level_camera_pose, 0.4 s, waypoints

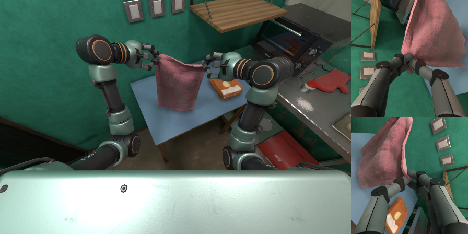R 123 311 421, -50 44 75, 12 -82 56, 0, tips 0 -7 146, 12 3 146, -12 2 147. L -85 314 466, 55 52 65, -12 82 -56, 0, tips 0 9 146, 12 -2 147, -12 -7 147. Base. Head 0 60. Camera 715, 0 87 50, 100 0 0
R531578355450544575512418556000t500500500i500500500m500500500 L479579367555552565488582444000t500500500i500500500m500500500 B500500500 E500500

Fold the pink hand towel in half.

R533582359450544575512418556000t500525485i500481489m500479489 L478585367555553564488582443000t500486493i500511494m500510495
